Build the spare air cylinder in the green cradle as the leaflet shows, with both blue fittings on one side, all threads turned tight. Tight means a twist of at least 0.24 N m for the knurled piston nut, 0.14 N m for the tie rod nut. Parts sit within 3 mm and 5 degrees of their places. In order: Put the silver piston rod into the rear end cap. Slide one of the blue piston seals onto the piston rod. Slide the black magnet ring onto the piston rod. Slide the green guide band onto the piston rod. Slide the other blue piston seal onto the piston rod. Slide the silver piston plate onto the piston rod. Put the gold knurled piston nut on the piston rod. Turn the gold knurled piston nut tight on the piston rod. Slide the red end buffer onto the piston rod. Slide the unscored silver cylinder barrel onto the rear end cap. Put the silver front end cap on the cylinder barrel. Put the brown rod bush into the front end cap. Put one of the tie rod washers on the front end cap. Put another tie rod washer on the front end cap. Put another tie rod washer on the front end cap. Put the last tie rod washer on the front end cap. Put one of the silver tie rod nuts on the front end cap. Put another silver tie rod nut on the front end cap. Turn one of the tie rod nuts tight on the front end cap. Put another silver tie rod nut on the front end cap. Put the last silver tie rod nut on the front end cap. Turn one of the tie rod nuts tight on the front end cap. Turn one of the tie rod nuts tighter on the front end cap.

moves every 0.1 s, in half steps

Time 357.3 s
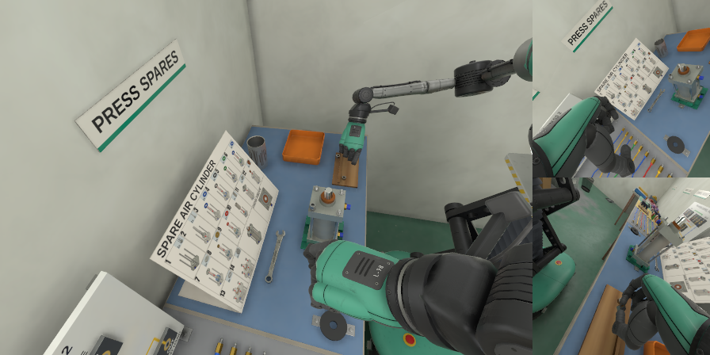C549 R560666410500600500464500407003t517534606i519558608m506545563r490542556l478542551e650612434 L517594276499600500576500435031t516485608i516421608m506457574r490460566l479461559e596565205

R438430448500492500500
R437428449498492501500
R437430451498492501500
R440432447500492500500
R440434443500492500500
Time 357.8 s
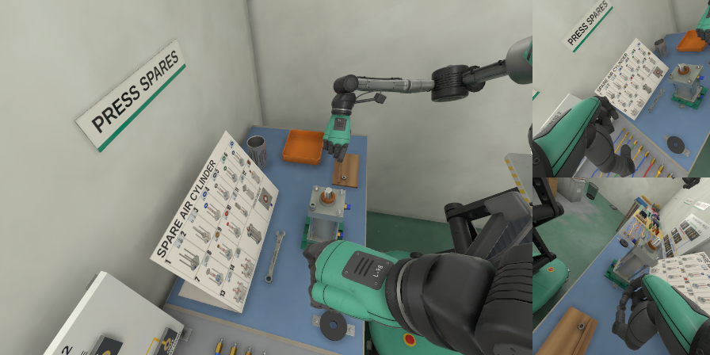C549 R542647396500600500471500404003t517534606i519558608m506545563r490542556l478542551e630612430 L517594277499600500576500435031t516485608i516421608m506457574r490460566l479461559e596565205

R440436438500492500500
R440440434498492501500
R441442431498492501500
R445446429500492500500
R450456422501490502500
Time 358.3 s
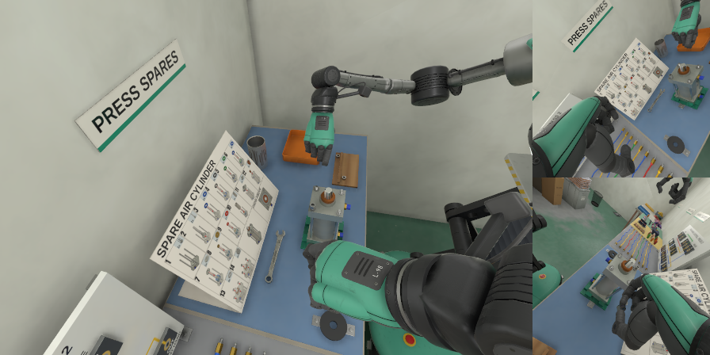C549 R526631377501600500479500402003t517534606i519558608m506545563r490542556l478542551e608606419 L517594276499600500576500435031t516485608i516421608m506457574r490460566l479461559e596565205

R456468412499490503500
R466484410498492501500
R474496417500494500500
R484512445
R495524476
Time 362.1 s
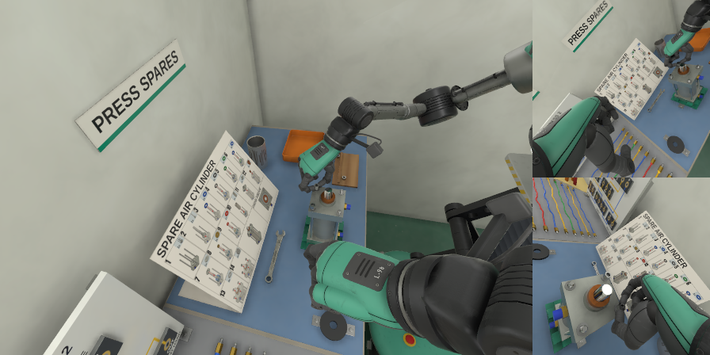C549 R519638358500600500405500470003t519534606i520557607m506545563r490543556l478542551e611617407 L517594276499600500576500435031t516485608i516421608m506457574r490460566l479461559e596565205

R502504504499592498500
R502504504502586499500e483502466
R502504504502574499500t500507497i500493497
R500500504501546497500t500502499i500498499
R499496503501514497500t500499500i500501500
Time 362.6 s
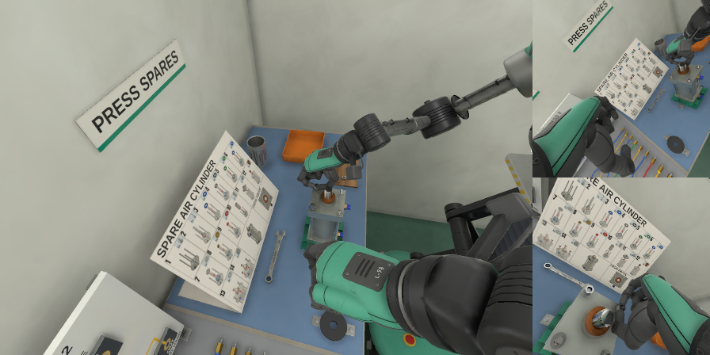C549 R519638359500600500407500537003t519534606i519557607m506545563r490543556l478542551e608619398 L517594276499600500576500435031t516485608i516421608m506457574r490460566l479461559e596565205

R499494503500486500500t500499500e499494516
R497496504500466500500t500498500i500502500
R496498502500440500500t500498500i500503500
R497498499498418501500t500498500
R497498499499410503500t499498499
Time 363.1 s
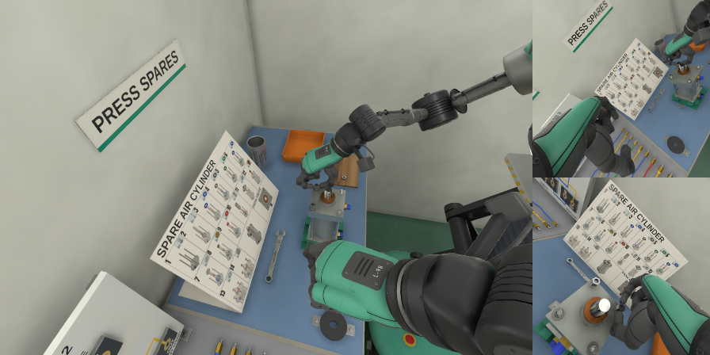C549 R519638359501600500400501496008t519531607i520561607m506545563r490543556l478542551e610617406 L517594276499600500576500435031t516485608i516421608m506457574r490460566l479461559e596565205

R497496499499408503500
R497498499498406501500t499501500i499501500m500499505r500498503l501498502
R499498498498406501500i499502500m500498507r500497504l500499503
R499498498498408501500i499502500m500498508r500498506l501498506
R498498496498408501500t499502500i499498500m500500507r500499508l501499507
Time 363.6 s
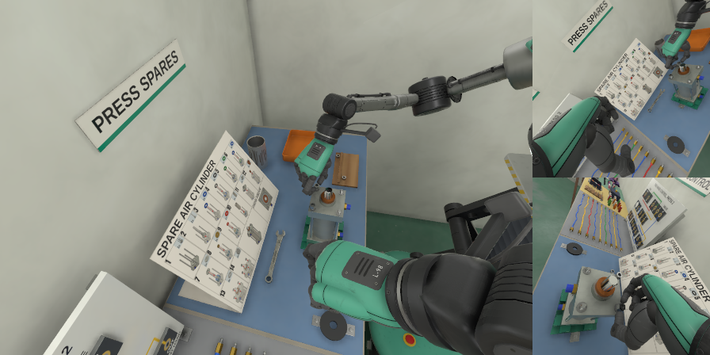C549 R519638358500600501438501422008t518531606i519563607m506543570r490540560l478540555e606609412 L517594277499600500576500435031t516485608i516421608m506457574r490460566l479461559e596565205

R498498496496414502500t500505500i500496501r500500506
R500498496496428502500t500505500i500496501
R501498497498458501500t500499500i500495500m500500501
R502498499500490500500t500501498i500498498r500500499l500500499
R501498502502516499500t501506496i501495496m500500497r500500497l500500497
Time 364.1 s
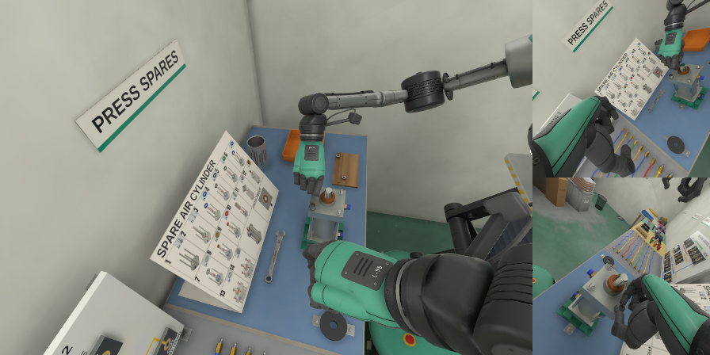C549 R518638358500600500484500401004t517532607i518559608m506544574r490540566l479539560e598603407 L516594276499600500576500435031t516485608i516421608m506457574r490460566l479461559e596565205

R499498503502536499500i501496497
R499498503500560500500t500503499i500498499m500500497r500500497l501500497
R502498504500582500500m500500497r500500497
R502498504500590500500t500503499m500500497l501501498
R502498504500592500500t501504498i501496498m500500497r500500497l500500498
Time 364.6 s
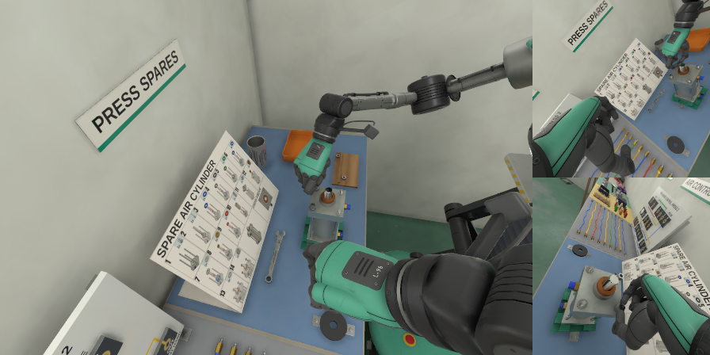C549 R519638358500600500431500427003t517534606i518559607m506544569r490540561l479540555e607610413 L517594276499600500576500435031t516485608i516421608m506457574r490460566l479461559e596565205

R501498502499592498500t501505498m500500497l500500498
R502498504499592498500t501506497i501494497m500500497r500501497l500500498
R502498504500592500500m500500497l500501498
R501498502502592499500t500507496i501493496m500500497r500501498l500501498
R501498502501586497500m500501498r500501498
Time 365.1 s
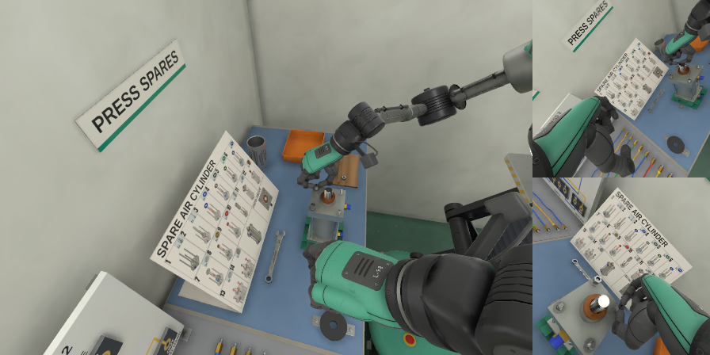C549 R519638359500600500400500505002t518534606i518558607m506544564r490541558l478541552e610616407 L517594276499600500576500435031t516485608i516421608m506457574r490460566l479461559e596565205

R501498502501572497500t500507497i501494497r500501499
R501500502502542499500t500503499i500498499m500500501r500500501
R498500501502512499500t501500500i500501500l500500501
R498500501500486500500t501499500i500502500
R498498501500464500500t501498500i500502500
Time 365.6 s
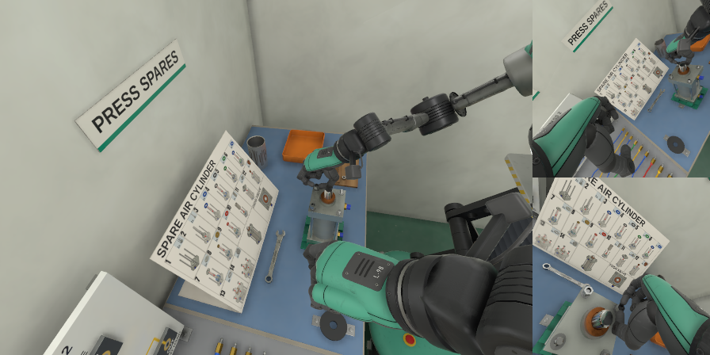C549 R519638359499600500406499534004t518533607i518559607m506544564r490541558l478541552e608617401 L517594276499600500576500435031t516485608i516421608m506457574r490460566l479461559e596565205

R496500502500438500500t500497500i499502500
R496500500500418500500i500502500
R497500499500410500500t500499499
R499500498500408500500i500501500m500499503r500500502l501499502
R499500498498406501500i500501500m500500506r500500504l501498503
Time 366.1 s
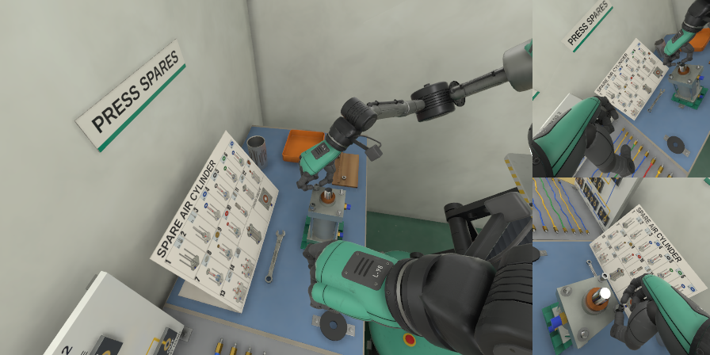C549 R519638359500600501407501463008t518530606i518562607m506544565r490541559l478541553e610613412 L517594277499600500576500435031t516485608i516421608m506457574r490460566l479461559e596565205

R499500498498406501500m500500506r500499503l501498503
R499498498498408501500m500500506l500498503
R498498496497408499500t500502501i500498501m500500504r500500505l500500504
R500498496497414499500t499504501i500496501m500500503
R501498497498428501500t499504500i500495500
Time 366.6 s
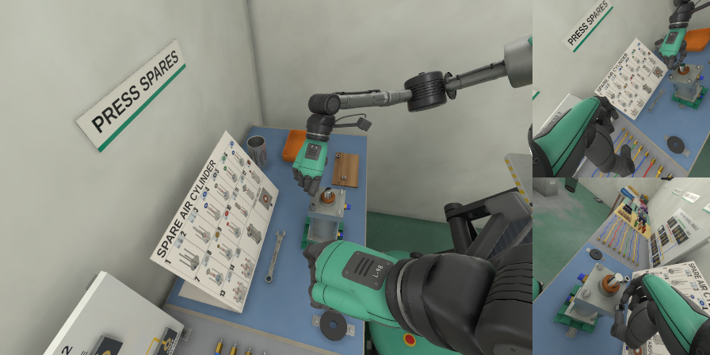C549 R518638358500600501466501406006t518532607i518561608m506543574r491540565l479539559e601604410 L517594276499600500576500435031t516485608i516421608m506457574r490460566l479461559e596565205

R501500497498458501500i501495500
R500500500498488501500t500501498i500498498
R500500500500516500500t501505497i501495497m500500497r500500497l500501498
R501500502502536499500t501509496i501493495l501500497
R502498504502560499500m500500497l501500497
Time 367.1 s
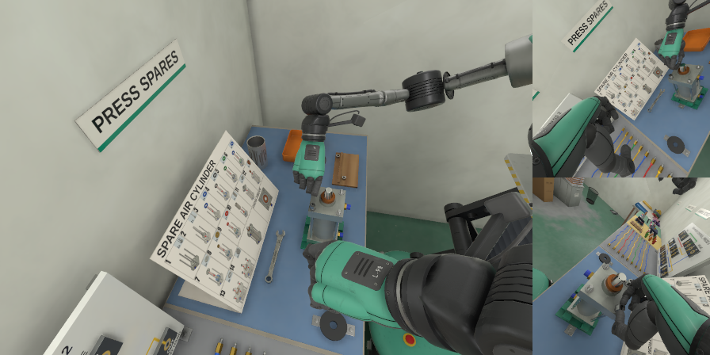C549 R518638358500600500472500404002t518533606i518558607m506543572r491541564l479539557e600604409 L517594277499600500576500435031t516485608i516421608m506457574r490460566l479461559e596565205

R500498504500582500500t501509496i502492496m500500497r499500497l501501498
R502498504500590500500m500500497l500500498
R502498504500592500500t501509496m500500497r500500497l500500498
R502498504499592498500m500500497r500500497l500500498
R501498502499592498500
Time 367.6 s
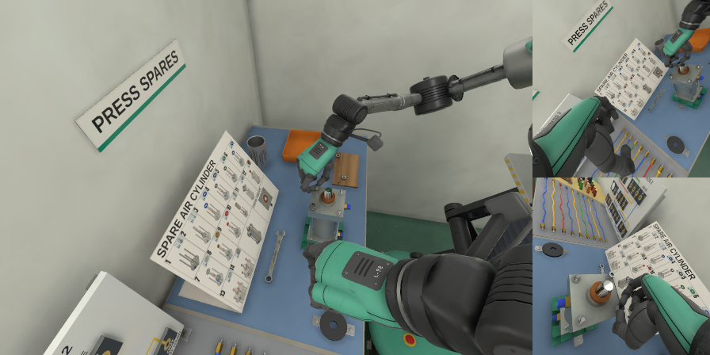C549 R519638359500600500411500455001t517535606i520558608m507544567r490540560l479540554e609611414 L517594276499600500576500435031t516485608i516421608m506457574r490460566l479461559e596565205

R501498502500592500500i501491495m500500497r500501497l500501498
R501498502502592499500
R501500502501586497500
R501500502501572497500t501507497i500494497m500501499l500501499
R501500502502542499500t501502499i500498499m500501500l501500500
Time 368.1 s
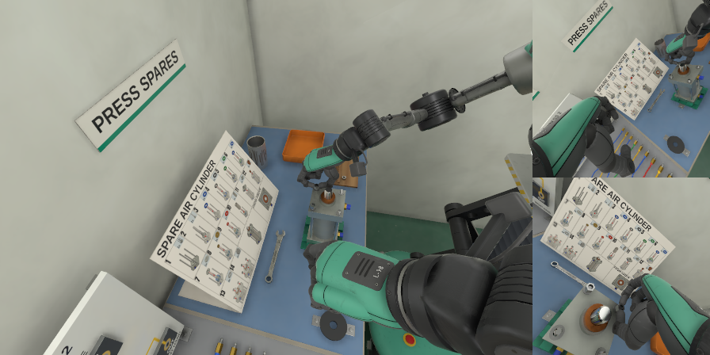C549 R519638359500600500405500532002t517534606i520557608m507544564r490541557l478541552e607616402 L517594276499600500576500435031t516485608i516421608m506457574r490460566l479461559e596565205

Rt500499500i500501500m500500501r500500501l500500501
Ri500502500
R498500501499500498500t500498500i500502500
R498500501t500498500i500503500
Rt500497499i500503500
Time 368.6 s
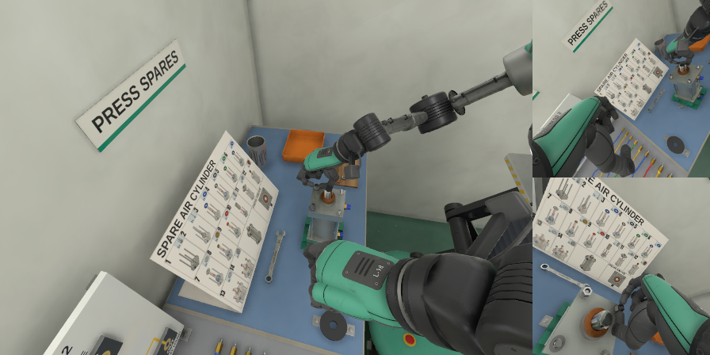C549 R519638359500600500408500538006t517531607i520560608m507544565r490541558l478541553e607616401 L517594277499600500576500435031t516485608i516421608m506457574r490460566l479461559e596565205

R500500500500498500500
R500500500500484500500
R500498500500464500500t500501500i499501500m500499503r500500502l501499502
R500498500500438500500m500500506r500500503l501498503
R497500499500418500500i499501500m500500506r500500504l500499502
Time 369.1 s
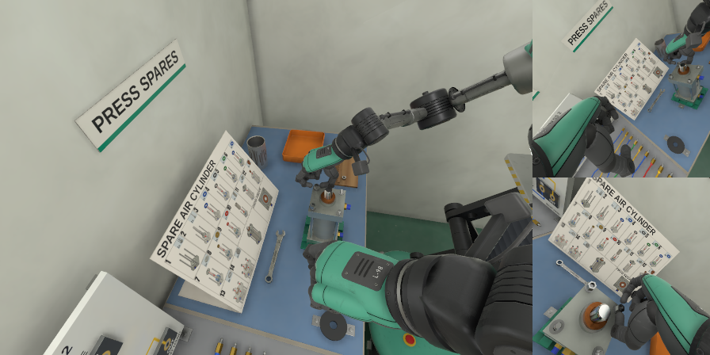C549 R519638359500600500401500512008t517530606i519563608m507543568r490541560l479540555e609615406 L517594276499600500576500435031t516485608i516421608m506457574r490460566l479461559e596565205

R497500499498410501500m500500505r500500504l500500502
R499498498498408501500l500500502
R499498498499408503500i499500500
R498498496498408501500m500500501r500500502l500500502
R499500498498408501500
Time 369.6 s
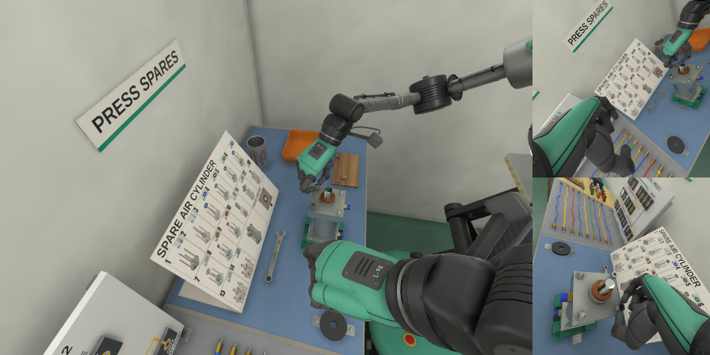C549 R519638359500600501426501433008t517531606i518563608m507543573r490541564l478539557e607609414 L517594276499600500576500435031t516485608i516421608m506457574r490460566l479461559e596565205

R500500496498408501500t500502500i500497500r500499502l501500502
R500500496498416501500t501505500i501495500
R500498496498428501500i501495500
R501498497498458501500t500499500i500499500
R500500500500488500500t500502499i500497498m500500499r500500499l500500499
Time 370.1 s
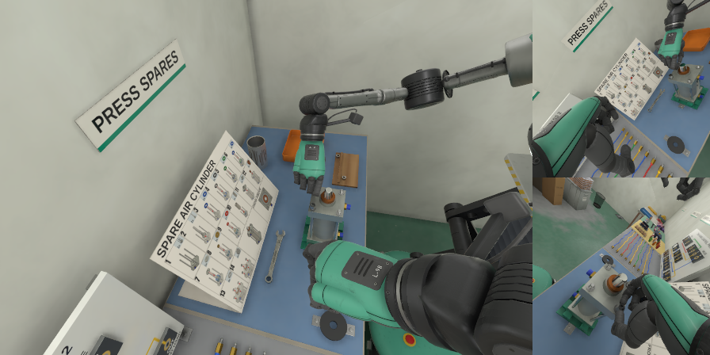C549 R518638358500600500484500401004t518532607i518559608m507543574r490540566l479539559e598602408 L516594276499600500576500435031t516485608i516421608m506457574r490460566l479461559e596565205

R501500502500514500500t500506496i501494496m500500497r500500497l500500497
R501498502500536500500t501509496i502492496
R501498502501562497500i501493496m500500497r500500497l501500497
R502498504501582497500t501509496i501491496m500500497r500500497
R502498504500590500500m500500497l500501498
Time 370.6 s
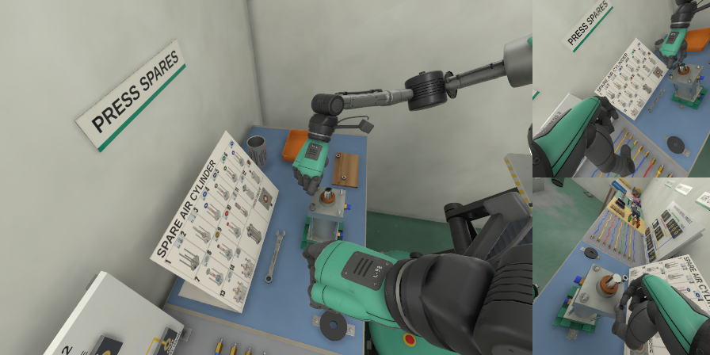C549 R518638358501600500445501417002t518534606i518559607m507543570r491540562l479539556e604606413 L516594276499600500576500435031t516485608i516421608m506457574r490460566l479461559e596565205

R502498504501592502500m500500497r500500497l500500498
R502498504500592500500m500500497l500500498
R502500504499592498500m500500497r499500497l500501498
R502500504501592497500
R501500502502592499500m500501498r500501498l500501498
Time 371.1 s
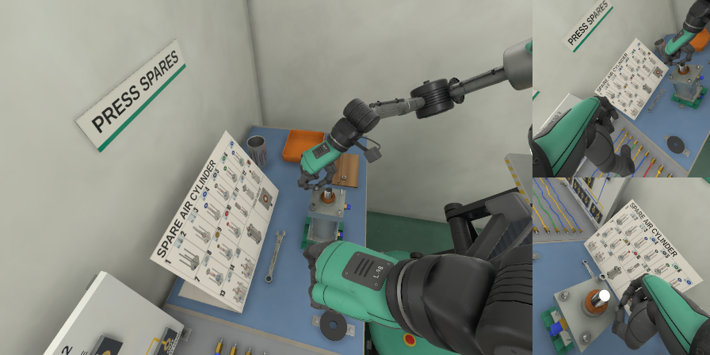C549 R519638359500600500401500488002t518534606i518558608m507543565r490540558l479541552e609613411 L517594276499600500576500435031t516485608i516421608m506457574r490460566l479461559e596565205

R501500502502584499500
R501500502500572500500t500507497i501494497r500501499
R501500502499544498500t500503499i500498499m500499500r499500500l500500501
R499500503501512497500t500499500i500501500m500499501r499499501
R499500503502484499500i500502500r500499501
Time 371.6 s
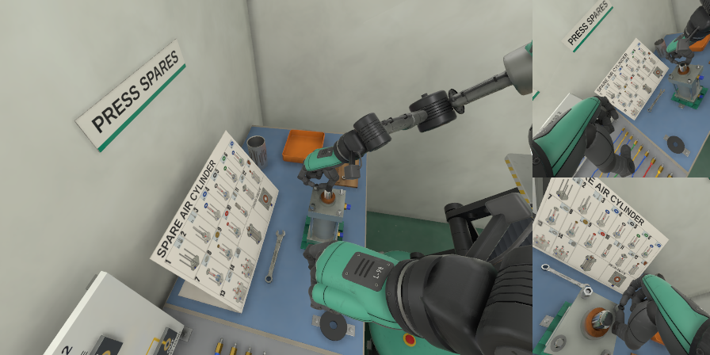C549 R519638359500600500407500538003t518533607i518558608m507543564r490540558l478541552e606616402 L517594276499600500576500435031t516485608i516421608m506457574r490460566l479461559e596565205

R498500501500464500500t500498500i500502500
R498500501500438500500t500497500i500503500
R497500499500418500500e513480554
R497500499500408500500i499502500
R499498498498406501500t500501500i500502500m500500505r500500503l501499503
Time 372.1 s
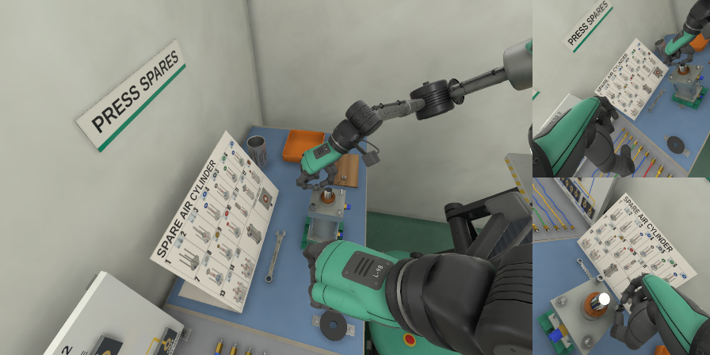C549 R519638359500600501402501479008t518530607i518562608m507543565r490540558l478541552e609612412 L517594277499600500576500435031t516485608i516421608m506457574r490460566l479461559e596565205

R499498498498406501500i500501500m500500506r500500504l500499504
R498498496498408501500m500500506r500499503l500499503
R498500496498408501500m500500505r500500502
R498500496496408502500t499503500i500497500r500501504l501499504
R500498496496414502500t499505500i500495500r500501504
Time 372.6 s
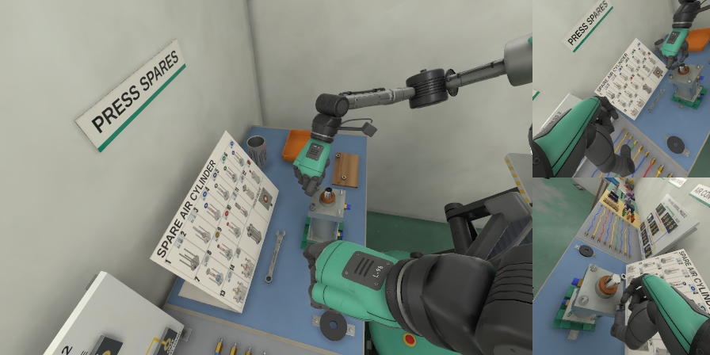C549 R518638358500600501452501412007t518531607i518562608m507543573r490540563l478539557e603604414 L517594276499600500576500435031t516485608i516421608m506457574r490460566l479461559e596565205

R501498497498428501500i501495500
R501498497500458500500t500500499i500499499
R499498498500488500500t501503497i501497497m500501499r500500499l500501499
R500500500500514500500t501507496i501494496m500500497r500500497l500500497
R501500502500536500500t501509495i501493496m500500497l501500497
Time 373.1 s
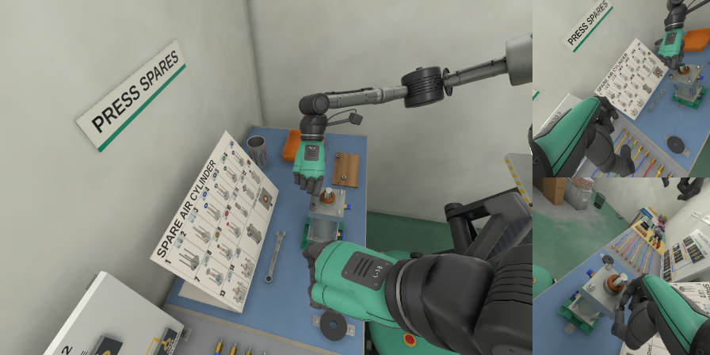C549 R518638358500600500480500402003t518533606i519558607m507543572r490540565l479539558e598601410 L516594276499600500576500435031t516485608i516421608m506457574r490460566l479461559e596565205

R502498504499562498500t500510496i501492497m500500497r500500497l501500497
R502498504499582498500m500500497r500500497
R502498504502590499500m500500497r500500497l500500498
R502498504502592499500t502509495m500500497r500500497l500500498
R502498504500592500500m500500497r500500497l500500498
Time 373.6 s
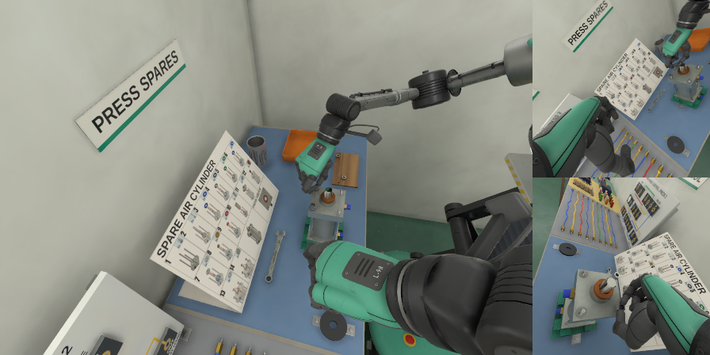C549 R519638359500600500420500440001t517535606i518558608m507543567r490540560l479539554e608608416 L517594276499600500576500435031t516485608i516421608m506457574r490460566l479461559e596565205

R502498504500592500500
R501498502499592498500t501508496m500500497r500501498l500501498
R501498502499592498500
R501498502502586499500
R501500502502572499500t501507497i501494497m500501499
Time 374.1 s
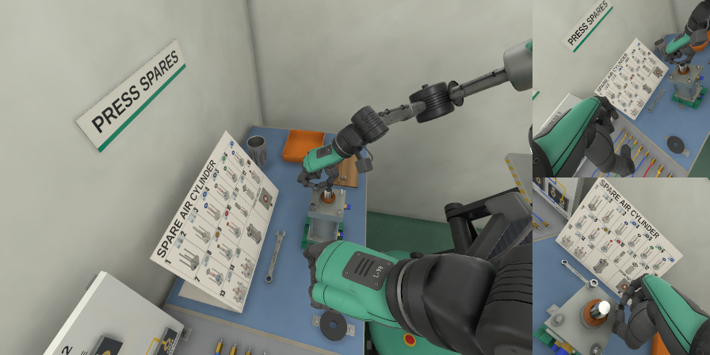C549 R519638359500600499401500513002t518534606i518558608m507543564r491541557l479540552e607613407 L517594276499600500576500435031t516485608i516421608m506457574r490460566l479461559e596565205

R499500503502542499500t500502499i500498499m500501500
R499500503501514497500t500499500i500501500m500500501
Ri500502500
Rt501498500i500503500
R498500501500500500500t500498500i499503500
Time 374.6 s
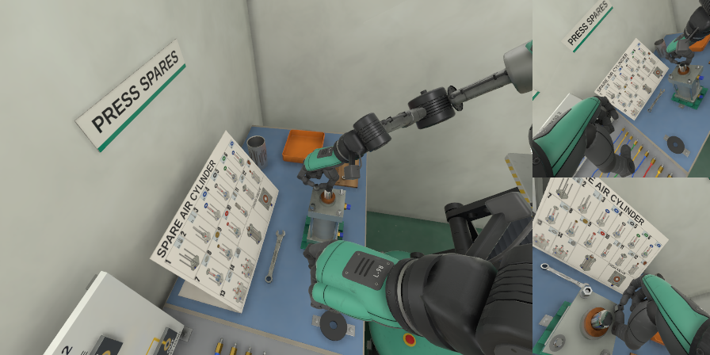C549 R520638359500600500408500538005t518532607i518560608m507544564r491541557l479540552e606614403 L517594277499600500576500435031t516485608i516421608m506457574r490460566l479461559e596565205

Rt500497500
R500500500500496500500t500498499
R501500497500482500500t500499499i500501500
R501502497499464498500t500501499i500501500m500499503r500500502l500499502
R500500500500440500500i500501500m500500506r500500504l500499504
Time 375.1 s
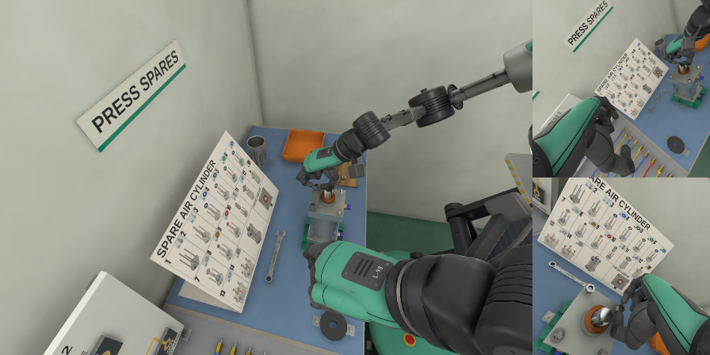C549 R519638359500600500403500525008t518530606i518562608m507543565r491541558l479540552e607614406 L517594276499600500576500435031t516485608i516421608m506457574r490460566l479461559e596565205

R497498499498420501500i500501500m500500506r500499503l500499503
R497498499498410501500m499500506r499501504l500500505
R499500498498408501500m499500504r499500504
R499500498498408501500r500500504
R498498496498408501500r500500502
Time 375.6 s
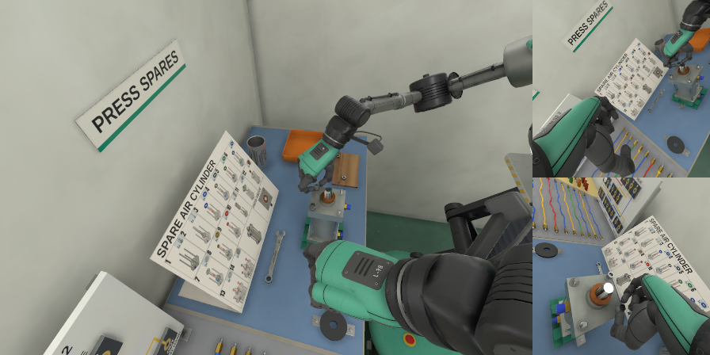C549 R519638358501600501415501447008t518530606i518563608m506543573r490540564l478539559e608608416 L517594277499600500576500435031t516485608i516421608m506457574r490460566l479461559e596565205

R498498496498408501500r500500502l501500501
R499500498496408502500t499502501i500497500m500501501
R499500498496416502500t499505501i500495500
R501498497498428501500
R501498497500456500500t500500499
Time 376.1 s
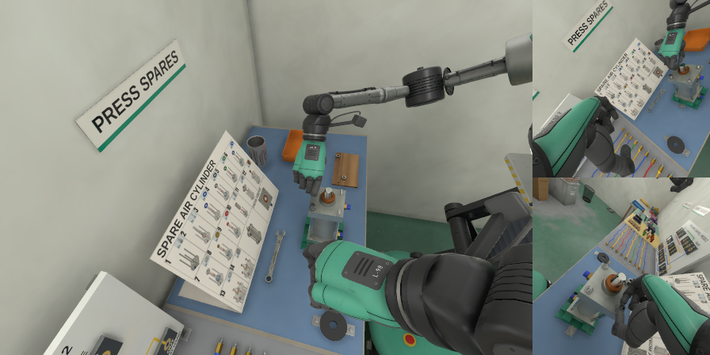C549 R519638358500600500478500402004t517533607i518560608m506544574r490540566l479539560e598601410 L517594277499600500576500435031t516485608i516421608m506457574r490460566l479461559e596565205

R501500497500488500500t501501498i501498498r500500499
R502500499500516500500t501505497i501495497m500500497r500500497l500500497
R501500502500536500500t501509496i501493496
R501498502502560499500t501508496m500500497r500500497
R502498504502582499500t501509496i501492497m500500497r500500497l501501498
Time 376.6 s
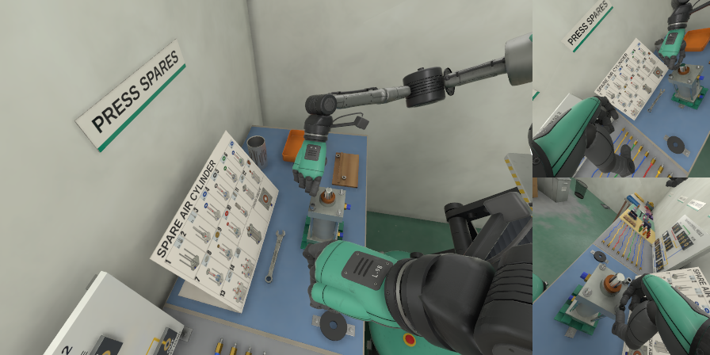C549 R518638358501600500459500409003t517533606i518558607m506544571r490540563l479539557e602603413 L516594277499600500576500435031t516485608i516421608m506457574r490460566l479461559e596565205

R502498504500590500500t501509496m500500497l501501498
R502498504500592500500i502491496m500500497r500500497l501501498
R502500504502592499500m500500497l500500498
R504500503502592499500m500500497r500501497l500500498
R503500501502594499500
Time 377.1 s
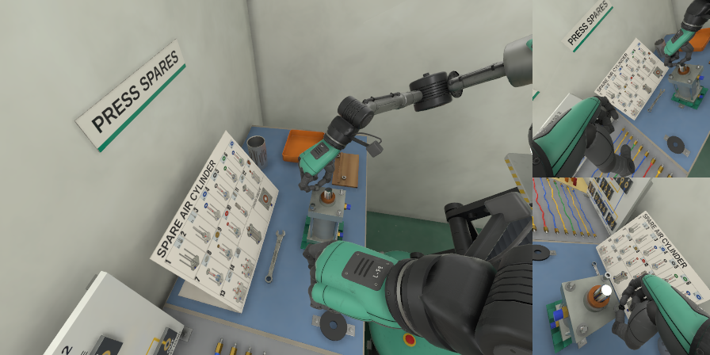C549 R519638359500600500404500470002t518534606i519558608m506544566r490541559l479540554e609609415 L517594276499600500576500435031t516485608i516421608m506457574r490460566l479461559e596565205

R503500501502592499500m500500497r500501498l500501498
R503500501502584499500
R503500501501572497500t501507496i501493496
R503500501501544497500t500502499i500498499m500500501l500499500e484500472
R500500500502512499500t500499500i500501500m500500502r500500501l500499501
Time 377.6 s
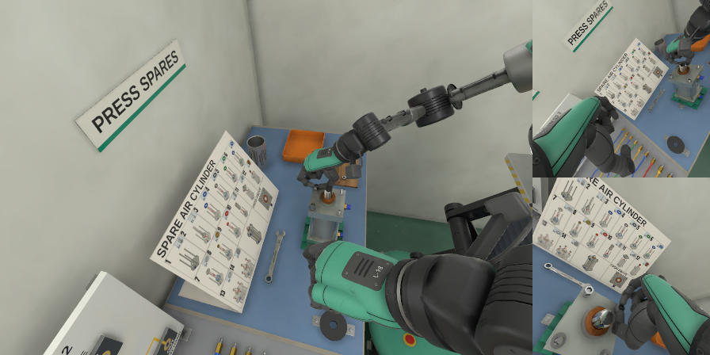C549 R519638359500600499407500537003t518533607i519558608m506544564r490541557l478541552e605613405 L516594276499600500576500435031t516485608i516421608m506457574r490460566l479461559e596565205

R500500500502486499500t500499500
R499498503500466500500t500498500i500502500
R498498501500440500500t500497500i500503500
R497500499500418500500t500497500
R497500499498408501500t500499500i499503500m500500503r500500502l500500502
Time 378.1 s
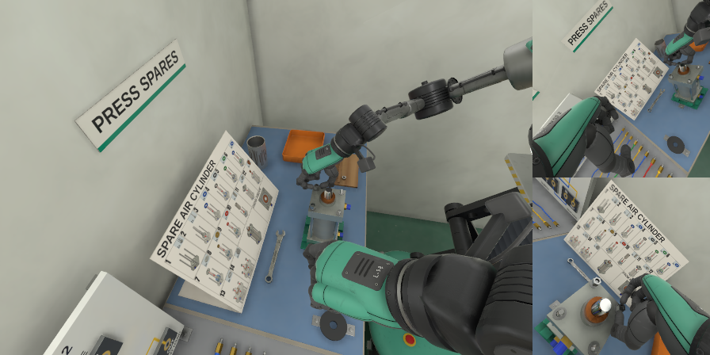C549 R519638359501600501400501504007t518530607i519561608m506544565r490541558l478540553e608611412 L517594276499600500576500435031t516485608i516421608m506457574r490460566l479461559e596565205

R498498501498408501500m500500506l501499504
R499498498498408501500t500501500i499501500m500500506l500500503
R498498496498408501500m500500505r500500502l500500503
R498500496496408502500m500500503l500500502
R498500496496408502500t500503499i500497500m500500502r500499505l501499503
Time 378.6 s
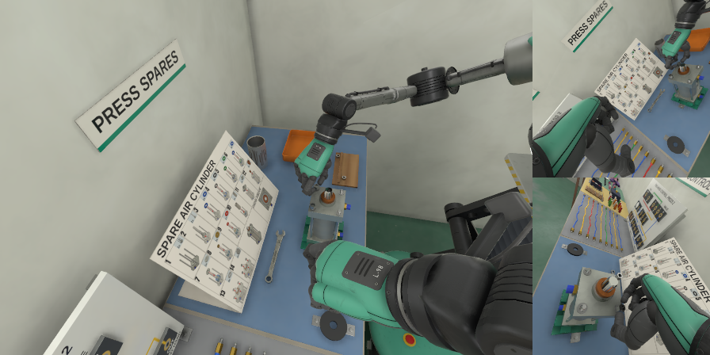C549 R519638358500600501438501421008t518530607i518563608m506544573r490541562l478540557e605604416 L517594276499600500576500435031t516485608i516421608m506457574r490460566l479461559e596565205

R501500497498416501500t500505499i500495500
R501498497498428501500t500505500m500500501
R501498497498456501500t500499500
R499498498500488500500t500502498i501497498m500500499
R500500500502516499500t500506496i501494496m500500497r500500497l500500498
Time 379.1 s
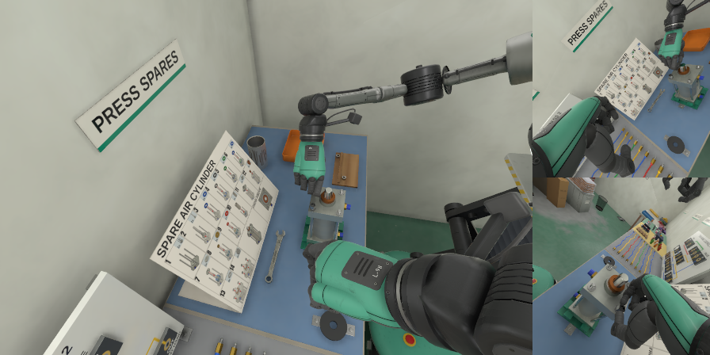C549 R519638358500600500484500401005t518532607i518559608m506543574r490540566l479539559e597599410 L516594277499600500576500435031t516485608i516421608m506457574r490460566l479461559e596565205

R501500502502536499500t500510495i501493495l501500497
R501498502500560500500i501494497m500500497r500500497
R499498503500582500500t501510496i501492497m500500497r500500497l501501497
R501498502502590499500m500500497
R501498502502592499500m500500497r499500497l500500498
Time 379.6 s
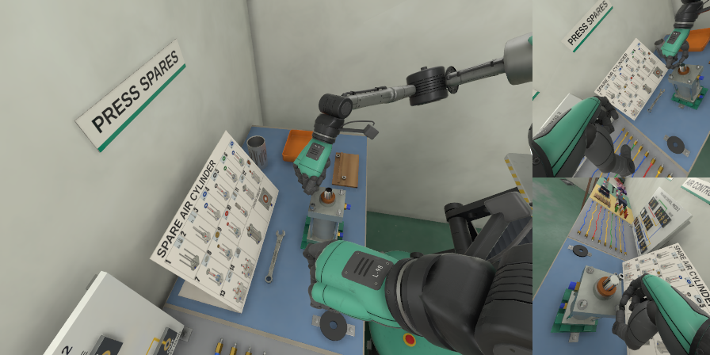C549 R519638358500600500431501427002t517534606i518558607m506544569r491540561l479540555e606605417 L517594277499600500576500435031t516485608i516421608m506457574r490460566l479461559e596565205

R501500502500592500500m500500497r499500497l500500498
R502500504500592500500
R504500503499592498500m500500497r500501498l500501498
R503500501501592497500
R501500502501586497500
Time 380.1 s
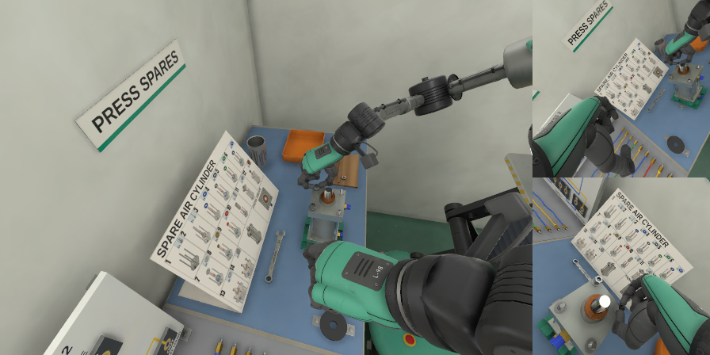C549 R519638359500600499400500505002t517534606i518558608m506544564r490541557l479540552e608611412 L517594276499600500576500435031t516485608i516421608m506457574r490460566l479461559e596565205

R501500502501572497500t501507496i501494497m500501499r500501499e477506453
R501500502501542497500t500503499i500498499m500501500r499500500
R501500502502512499500t500499500i500501500m500500501r500499500
R501500502502486499500t500499500i500502500
R498500501500464500500t501498500i500502500
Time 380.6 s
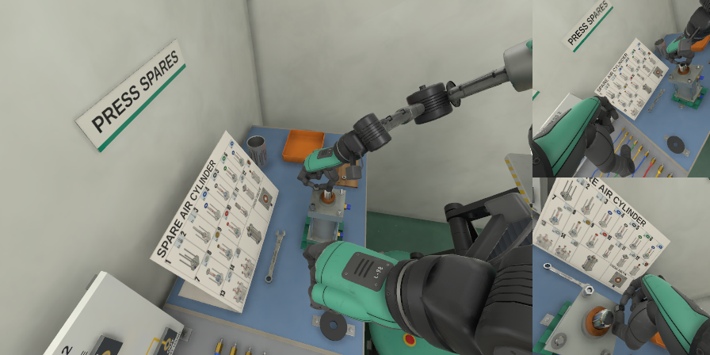C549 R519638359500600500406500533004t517533607i518559608m506544564r490540557l479541552e605612407 L517594276499600500576500435031t516485608i516421608m506457574r490460566l479461559e596565205

R498500501500438500500t500497500i499503500
R499500498500418500500t500497500
R499498498498410501500i500502500
R497498499498408501500t500501500i500502500m500499504r500500502l500499503
R497500499498408501500m500500506r500501505
